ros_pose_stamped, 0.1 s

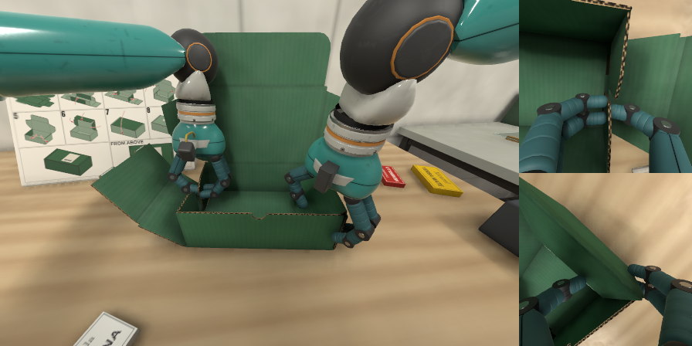R 399 -100 49, 16 1 -99, -71 -69 -12, 55, tips 0 -34 134, 12 38 140, -12 38 140. L 468 115 40, -14 8 -99, -2 100 8, 0, tips 0 10 128, 12 -5 130, -12 -6 128. Base. Head 0 33. Camera 195 0 270, 84 0 -54, 0 -100 0
right_pose: {position: {x: 0.3993, y: -0.0999, z: 0.0493}, orientation: {x: -0.917, y: 0.390, z: -0.073, w: 0.036}}
right_gripper: {position: 0.0549}
right_thumb: {thumb_x: 0.0000, thumb_y: -0.0340, thumb_z: 0.1341}
right_index: {index_x: 0.0115, index_y: 0.0375, index_z: 0.1397}
right_middle: {middle_x: -0.0115, middle_y: 0.0383, middle_z: 0.1396}
left_pose: {position: {x: 0.4684, y: 0.1155, z: 0.0395}, orientation: {x: 0.013, y: -0.997, z: -0.040, w: 0.068}}
left_gripper: {position: 0.0000}
left_thumb: {thumb_x: 0.0000, thumb_y: 0.0097, thumb_z: 0.1281}
left_index: {index_x: 0.0115, index_y: -0.0053, index_z: 0.1303}
left_middle: {middle_x: -0.0115, middle_y: -0.0056, middle_z: 0.1284}
base: {forward: 0.0000, left: 0.0000, turn_left: 0.000}
head: {pan: 0.000, tilt: 0.577}

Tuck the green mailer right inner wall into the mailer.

right_pose: {position: {x: 0.4005, y: -0.1009, z: 0.0424}, orientation: {x: -0.917, y: 0.390, z: -0.081, w: 0.039}}
right_gripper: {position: 0.0339}
right_thumb: {thumb_x: 0.0000, thumb_y: -0.0280, thumb_z: 0.1351}
right_index: {index_x: 0.0115, index_y: 0.0305, index_z: 0.1377}
right_middle: {middle_x: -0.0115, middle_y: 0.0303, middle_z: 0.1376}
left_pose: {position: {x: 0.4675, y: 0.1175, z: 0.0280}, orientation: {x: 0.014, y: -0.996, z: -0.044, w: 0.076}}
left_thumb: {thumb_x: 0.0000, thumb_y: -0.0088, thumb_z: 0.1149}
left_index: {index_x: 0.0115, index_y: 0.0105, index_z: 0.1195}
left_middle: {middle_x: -0.0115, middle_y: 0.0103, middle_z: 0.1207}
